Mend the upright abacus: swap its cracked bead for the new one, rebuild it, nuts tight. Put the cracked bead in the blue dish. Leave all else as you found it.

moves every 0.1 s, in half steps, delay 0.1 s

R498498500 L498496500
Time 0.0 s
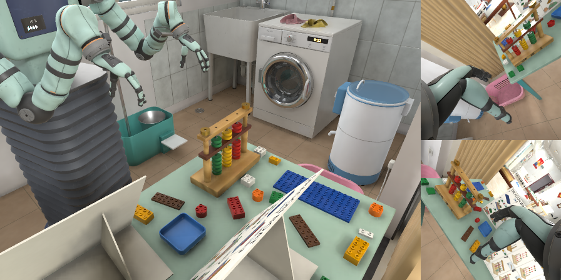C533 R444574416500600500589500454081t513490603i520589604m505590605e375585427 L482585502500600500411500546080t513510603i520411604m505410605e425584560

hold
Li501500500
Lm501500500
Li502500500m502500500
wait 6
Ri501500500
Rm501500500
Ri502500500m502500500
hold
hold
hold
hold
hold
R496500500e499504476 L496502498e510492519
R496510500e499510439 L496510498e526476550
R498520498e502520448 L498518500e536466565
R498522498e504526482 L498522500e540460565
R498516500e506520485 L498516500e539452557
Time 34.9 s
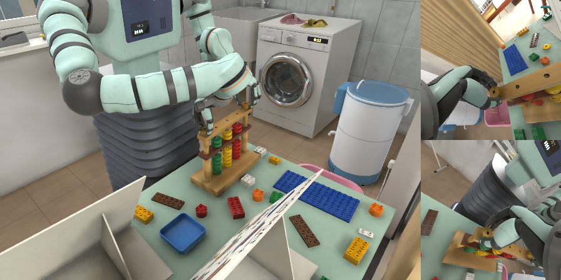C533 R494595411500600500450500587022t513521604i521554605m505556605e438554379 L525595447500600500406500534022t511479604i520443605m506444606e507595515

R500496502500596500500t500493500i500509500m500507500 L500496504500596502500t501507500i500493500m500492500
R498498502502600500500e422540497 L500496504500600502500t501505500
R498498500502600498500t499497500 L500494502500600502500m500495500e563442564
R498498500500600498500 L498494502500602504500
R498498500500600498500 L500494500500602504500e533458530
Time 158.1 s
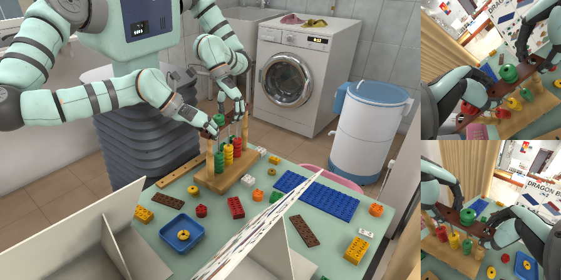C533 R496599411531586540579500439028t513519605i520559606m505559605e397559374 L511599430490599492420497560024t512480604i520443605m506443605e525584511

Rt501509498i499496499m500496499
Rt502519495i499491498m500492497
Rt502524492i499488496m500489495
hold
Rt502524492i498486496m499487495
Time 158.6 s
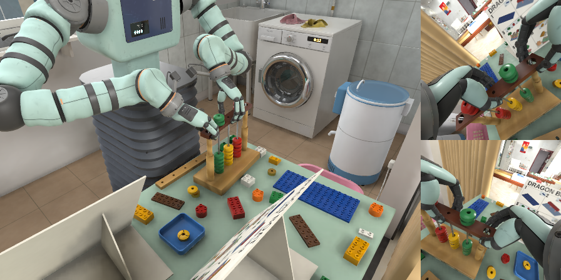C533 R496599411531586540579500439024t513521604i520558605m506558605e397559374 L511599430490599492420497560024t513480604i520443605m506443605e525584511

hold
hold
R500500502 L500500502
R502502502 L502502502
R500502504 L502502504
R500504504 L500502504
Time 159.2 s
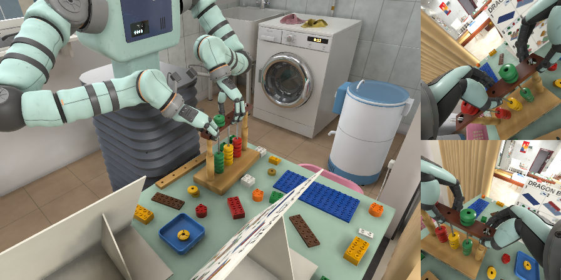C533 R496599411531586540579500439024t513521604i520557605m505558605e398559375 L511599430490599492420497560024t512480604i520443605m506443605e525584511

R500504502 L500504502
R500504502 L500504502
R500504502 L500502502
R498504502 L500502502
R498504502 L500504502
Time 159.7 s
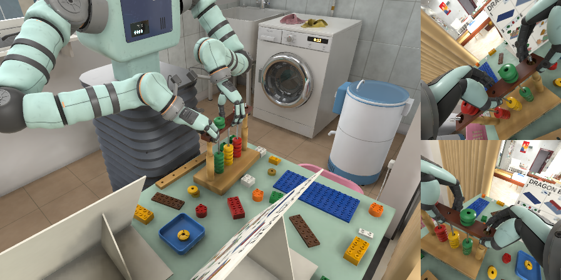C533 R496601411531586540579500439024t512521604i519557605m505558605e397560375 L511601430490599492420497560024t512480604i520443605m506443605e525585512

R500504502 L500504504
hold
hold
hold
R498502504 L500502502
R498506504 L500506502
